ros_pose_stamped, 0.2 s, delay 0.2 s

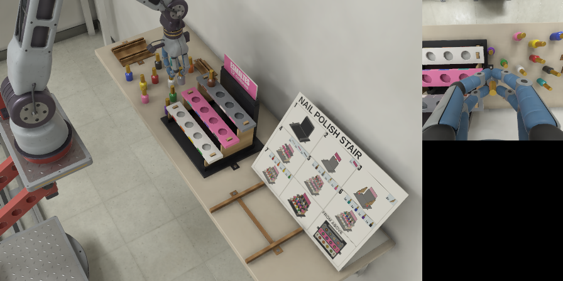R 726 -20 177, 0 1 -100, 2 100 1, 0, tips 18 -8 146, 18 5 147, -18 13 147, -18 -14 147. Base. Camera 186 -1072 1215, 35 54 -77, 84 -54 1
pose: {position: {x: 0.7256, y: -0.0203, z: 0.1772}, orientation: {x: 0.008, y: 1.000, z: 0.004, w: 0.000}}
gripper: {position: 0.0000}
thumb: {thumb_x: 0.0185, thumb_y: -0.0076, thumb_z: 0.1461}
index: {index_x: 0.0184, index_y: 0.0050, index_z: 0.1467}
middle: {middle_x: -0.0184, middle_y: 0.0132, middle_z: 0.1469}
ring: {ring_x: -0.0184, ring_y: -0.0137, ring_z: 0.1468}
base: {forward: 0.0000, left: 0.0000, turn_left: 0.000}

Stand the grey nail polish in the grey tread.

pose: {position: {x: 0.7333, y: -0.0981, z: 0.2231}, orientation: {x: 0.008, y: 1.000, z: 0.002, w: -0.002}}
thumb: {thumb_x: 0.0185, thumb_y: -0.0056, thumb_z: 0.1451}
index: {index_x: 0.0184, index_y: 0.0001, index_z: 0.1447}
middle: {middle_x: -0.0184, middle_y: 0.0069, middle_z: 0.1448}
ring: {ring_x: -0.0184, ring_y: -0.0073, ring_z: 0.1448}
